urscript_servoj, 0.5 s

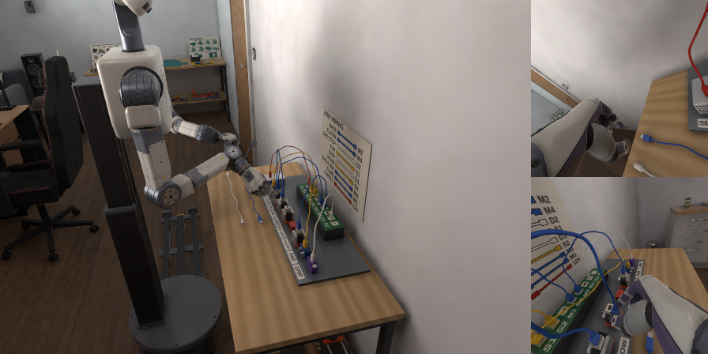R joints -1 2 -36 99 -54 -87 139, 486 -141 134, 71 0 -71, 0 -100 0, 4, tips 16 33 124, 15 60 126, 7 45 63, -10 43 56, -22 42 51. L joints 1 34 -53 123 -36 -105 89, 378 239 152, 20 28 -94, -72 -61 -33, 12, tips 16 -28 124, 16 -66 125, 6 -44 74, -10 -40 66, -22 -39 59. Torso joints 886. Base. Camera 213 -1301 850, 18 86 -48, 97 -22 -4
servoj([-0.0256, 0.0378, -0.6219, 1.7229, -0.9432, -1.5253, 2.4341]) # right
rq_move(243) # right
set_thumb([0.016, 0.033, 0.124]) # right
set_index([0.015, 0.060, 0.126]) # right
set_middle([0.007, 0.045, 0.063]) # right
set_ring([-0.010, 0.043, 0.056]) # right
set_little([-0.022, 0.042, 0.051]) # right
servoj([0.0159, 0.5942, -0.9265, 2.1386, -0.6324, -1.8273, 1.5488]) # left
rq_move(224) # left
set_thumb([0.016, -0.028, 0.124]) # left
set_index([0.016, -0.066, 0.125]) # left
set_middle([0.006, -0.044, 0.074]) # left
set_ring([-0.010, -0.040, 0.066]) # left
set_little([-0.022, -0.039, 0.059]) # left
set_torso([0.886])
set_base([0.000, 0.000, 0.0000])

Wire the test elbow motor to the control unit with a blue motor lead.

servoj([-0.0253, 0.0384, -0.6213, 1.7229, -0.9418, -1.5244, 2.4336]) # right
rq_move(255) # right
set_thumb([0.016, 0.046, 0.120]) # right
set_index([0.017, 0.047, 0.122]) # right
set_middle([0.007, 0.045, 0.062]) # right
set_ring([-0.011, 0.042, 0.056]) # right
set_little([-0.021, 0.041, 0.051]) # right
servoj([0.0168, 0.5930, -0.9269, 2.1374, -0.6331, -1.8278, 1.5482]) # left
set_index([0.016, -0.065, 0.125]) # left
set_ring([-0.010, -0.041, 0.066]) # left
set_little([-0.021, -0.039, 0.059]) # left
set_base([0.000, 0.026, -0.0001])
